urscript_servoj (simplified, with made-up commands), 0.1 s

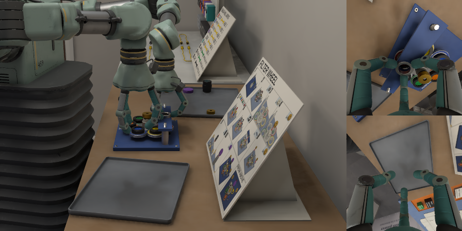R joints 120 54 -116 109 -105 101 -114, 457 -301 158, 0 0 -100, 69 -73 0, 46, tips 0 -31 146, 27 16 147, -27 15 146. L joints 101 16 -106 101 -109 89 -51, 464 20 63, 1 0 -100, -31 -95 0, 32, tips 0 24 132, 21 -13 133, -20 -12 132. Torso joints 335. Base. Camera 753 -1381 573, -17 93 -33, 98 19 1
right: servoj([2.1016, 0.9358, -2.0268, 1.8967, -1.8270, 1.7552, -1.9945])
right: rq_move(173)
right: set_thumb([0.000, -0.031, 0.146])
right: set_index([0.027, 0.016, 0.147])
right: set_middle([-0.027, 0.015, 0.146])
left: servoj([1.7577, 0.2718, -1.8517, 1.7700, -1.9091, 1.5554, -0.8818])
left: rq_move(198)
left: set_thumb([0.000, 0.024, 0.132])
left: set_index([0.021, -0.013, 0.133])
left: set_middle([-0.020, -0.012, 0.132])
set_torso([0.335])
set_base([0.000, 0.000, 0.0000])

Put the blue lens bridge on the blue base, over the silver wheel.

right: set_thumb([0.000, -0.030, 0.146])
right: set_middle([-0.026, 0.015, 0.146])
left: servoj([1.7571, 0.2718, -1.8505, 1.7708, -1.9094, 1.5538, -0.8788])
left: rq_move(224)
left: set_thumb([0.000, 0.023, 0.131])
left: set_index([0.017, -0.011, 0.131])
left: set_middle([-0.016, -0.011, 0.131])
